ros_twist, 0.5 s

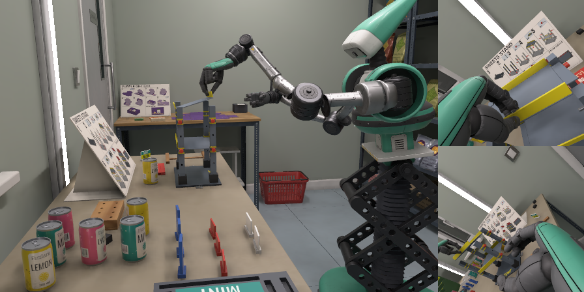R 535 -328 1080, 0 100 1, 100 0 -9, 37, tips 15 21 125, 24 72 126, 7 73 126, -10 40 66, -21 39 60. L 679 149 1136, 18 16 -97, -93 -31 -22, 0, tips 16 -41 123, 24 -52 125, 7 -54 125, -10 -43 56, -22 -42 51. Base. Camera 443 1552 1229, 14 -97 -20, -99 -14 -2

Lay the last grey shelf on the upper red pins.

right_twist: {linear: {x: 0.000, y: 0.000, z: 0.000}, angular: {x: 0.00, y: 0.00, z: 0.00}}
right_gripper: {position: 0.037}
right_thumb: {thumb_x: 0.000, thumb_y: 0.000, thumb_z: 0.000}
right_index: {index_x: 0.000, index_y: 0.000, index_z: 0.000}
right_middle: {middle_x: 0.000, middle_y: 0.000, middle_z: 0.000}
right_ring: {ring_x: 0.000, ring_y: 0.000, ring_z: 0.000}
right_little: {little_x: 0.000, little_y: 0.000, little_z: 0.000}
left_twist: {linear: {x: 0.003, y: -0.005, z: -0.019}, angular: {x: 0.00, y: 0.00, z: 0.00}}
left_gripper: {position: 0.000}
left_thumb: {thumb_x: 0.000, thumb_y: 0.000, thumb_z: 0.000}
left_index: {index_x: 0.000, index_y: 0.000, index_z: 0.000}
left_middle: {middle_x: 0.000, middle_y: 0.000, middle_z: 0.000}
left_ring: {ring_x: 0.000, ring_y: 0.000, ring_z: 0.000}
left_little: {little_x: 0.000, little_y: 0.000, little_z: 0.000}
cmd_vel: {linear: {x: 0.000, y: 0.000}, angular: {z: 0.000}}
